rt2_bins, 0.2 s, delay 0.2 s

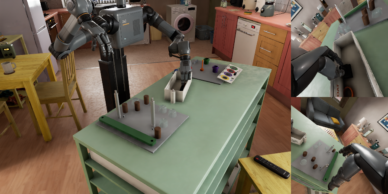R 374 -477 1227, 0 0 -100, 100 0 0, 96, tips 17 -13 122, 29 106 123, 6 107 125, -18 107 121. L 562 -25 928, 3 2 -100, -60 80 0, 3, tips 17 -32 124, 25 -60 125, 6 -44 67, -13 -42 60. Base. Camera 1159 -1085 1512, -57 66 -49, 77 63 -5

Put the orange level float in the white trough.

0 128 128 128 128 128 128 0 128 128 128 128 128 128 128 128 128 128 128 128 128 128 132 128 128 128 237 128 128 128 128 128 128 128 128 132 128 129 132 128 128 128
